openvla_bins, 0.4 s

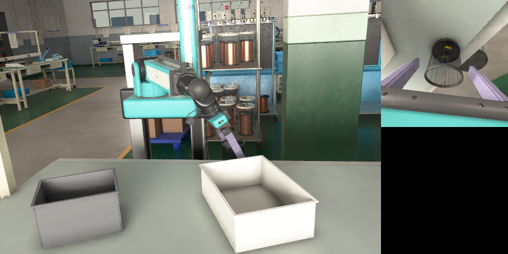R 161 87 1214, 49 80 34, -21 -27 94, 128. Camera 507, -6 -96 -29

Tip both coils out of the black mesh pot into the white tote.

128 128 128 128 127 128 175
